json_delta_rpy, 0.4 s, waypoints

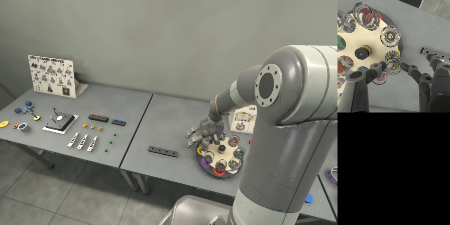R 472 86 152, -1 3 -100, -25 97 3, 36, tips 0 -31 175, 30 94 176, 0 28 178, -30 96 176. Base. Camera 16 176 854, 64 17 -75, 25 -97 0

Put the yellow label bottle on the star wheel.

{"arm": {"position": {"x": -0.4, "y": -1.0, "z": -10.5}, "grip": 0.14, "thumb": {"thumb_x": 0.0, "thumb_y": 11.4, "thumb_z": -3.0}, "index": {"index_x": 0.0, "index_y": 0.1, "index_z": -0.1}, "middle": {"middle_x": 0.0, "middle_y": -17.1, "middle_z": -5.1}, "ring": {"ring_x": 0.0, "ring_y": -0.4, "ring_z": 0.2}}, "base": {"forward": 0.0, "left": 0.1, "turn_left": 0.0}}
